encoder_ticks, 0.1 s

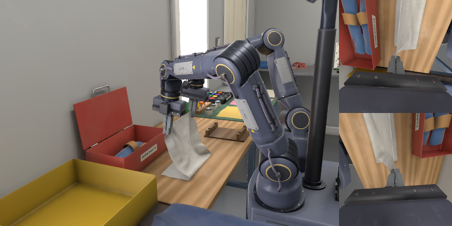R joints -25 24 8 90 -26 72 -49, 456 -59 178, 14 0 -99, 99 0 14, 2. L joints 10 17 34 95 -33 74 -58, 455 170 179, 14 1 -99, -99 0 -14, 2. Torso joints 422. Camera -61 1112 560, 45 -85 -28, -89 -46 -4
1763,2322,2142,3070,1750,2867,1485,2,2156,2243,2437,3128,1675,2891,1391,2,422

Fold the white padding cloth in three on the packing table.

1769,2339,2140,3044,1749,2872,1474,2,2151,2263,2433,3104,1665,2897,1389,0,422
